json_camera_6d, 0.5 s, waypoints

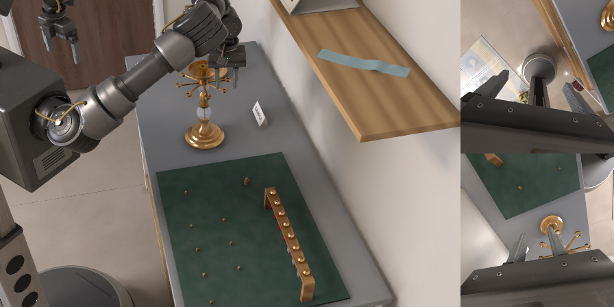R -13 -210 1689, -2 74 68, -100 5 -8, 40. L -515 -311 1732, -1 74 68, 82 39 -41, 110. Base. Camera 1312, 1 -74 -68
{"right": {"position": [-0.013, -0.210, 1.689], "rotation": [0.091, 0.674, -0.733, -0.996, 0.049, -0.079], "gripper": 0.040}, "left": {"position": [-0.515, -0.311, 1.732], "rotation": [0.568, -0.550, 0.612, 0.823, 0.391, -0.412], "gripper": 0.110}, "base": [0.000, 0.000, 0.000]}

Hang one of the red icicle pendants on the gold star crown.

{"right": {"position": [0.058, -0.062, 1.662], "rotation": [0.463, 0.568, -0.680, -0.886, 0.302, -0.352], "gripper": 0.037}, "left": {"position": [-0.515, -0.311, 1.732], "rotation": [0.568, -0.551, 0.612, 0.823, 0.391, -0.412], "gripper": 0.110}, "base": [0.000, 0.000, 0.000]}
